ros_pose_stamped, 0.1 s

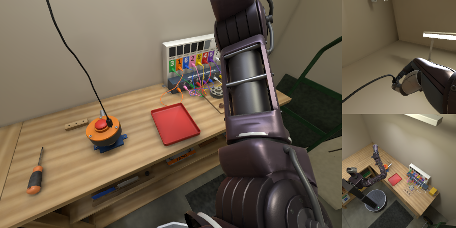R 507 -95 680, 76 48 -43, 20 46 87, 2, tips 13 29 104, 13 49 105, 6 38 53, -8 35 47, -18 35 43. Base. Head -37 46. Camera 115 -51 546, 55 -42 -72, -60 -80 0
pose: {position: {x: 0.5069, y: -0.0946, z: 0.6803}, orientation: {x: 0.297, y: 0.792, z: 0.426, w: 0.321}}
gripper: {position: 0.0020}
thumb: {thumb_x: 0.0133, thumb_y: 0.0292, thumb_z: 0.1039}
index: {index_x: 0.0134, index_y: 0.0494, index_z: 0.1049}
middle: {middle_x: 0.0058, middle_y: 0.0381, middle_z: 0.0526}
ring: {ring_x: -0.0082, ring_y: 0.0352, ring_z: 0.0474}
little: {little_x: -0.0184, little_y: 0.0352, little_z: 0.0428}
base: {forward: 0.0000, left: 0.0000, turn_left: 0.000}
head: {pan: -0.644, tilt: 0.803}

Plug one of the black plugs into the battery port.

pose: {position: {x: 0.5069, y: -0.0947, z: 0.6804}, orientation: {x: 0.297, y: 0.792, z: 0.426, w: 0.321}}
gripper: {position: 0.0006}
thumb: {thumb_x: 0.0152, thumb_y: 0.0463, thumb_z: 0.0977}
index: {index_x: 0.0162, index_y: 0.0318, index_z: 0.0971}
middle: {middle_x: 0.0058, middle_y: 0.0381, middle_z: 0.0525}
ring: {ring_x: -0.0083, ring_y: 0.0346, ring_z: 0.0482}
little: {little_x: -0.0179, little_y: 0.0344, little_z: 0.0434}
base: {forward: 0.0001, left: -0.0001, turn_left: 0.000}
